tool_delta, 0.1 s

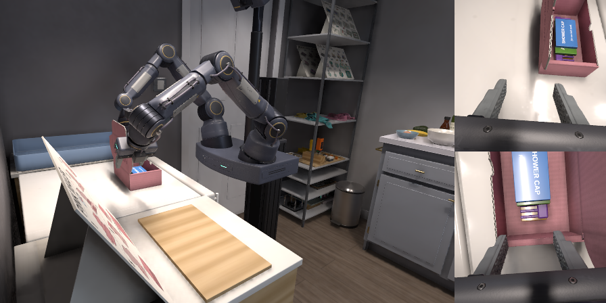R -397 344 1131, 20 94 -28, -81 0 -59, 60. L -299 284 834, -42 72 56, 81 2 59, 62. Base. Camera 1271, 1 27 96, 100 -5 0

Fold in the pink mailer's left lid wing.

R499500503500500500500 L511469512501511501500 B500500500
